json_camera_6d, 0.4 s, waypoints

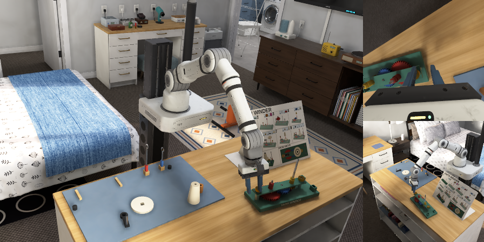R 294 276 1370, 11 92 36, -97 18 -15, 36. Base. Camera 1811, 8 -88 -47
{"arm": {"position": [0.294, 0.276, 1.370], "rotation": [0.203, 0.337, -0.919, -0.973, 0.175, -0.150], "gripper": 0.036}, "base": [0.000, 0.000, 0.000]}

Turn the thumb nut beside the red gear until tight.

{"arm": {"position": [0.285, 0.272, 1.380], "rotation": [0.203, 0.335, -0.920, -0.973, 0.172, -0.152], "gripper": 0.036}, "base": [0.000, 0.000, 0.000]}
